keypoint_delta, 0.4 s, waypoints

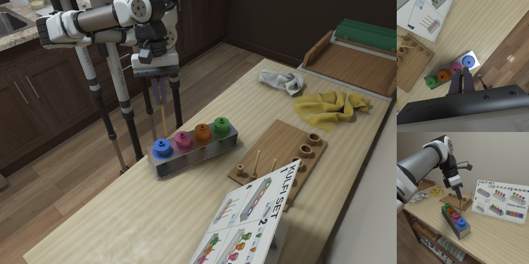R -106 422 537, 5 96 -28, -98 0 -19, 6. Base. Camera 1553, -1 71 70, 100 2 0

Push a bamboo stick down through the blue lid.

R482502503493502500504501503 B500500500
